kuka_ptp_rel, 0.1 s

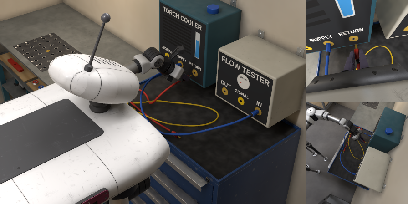R joints -92 99 81 96 86 51 -9, 781 362 1107, 73 2 -68, 3 -100 1, 14. Torso joints 665. Base. Camera -299 -837 2143, 49 65 -58, 79 -62 -2

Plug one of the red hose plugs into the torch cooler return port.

PTP_REL {A1 0.33, A2 0.03, A3 0.00, A4 -0.42, A5 -0.05, A6 0.05, A7 0.11}
GRIP(0.0)
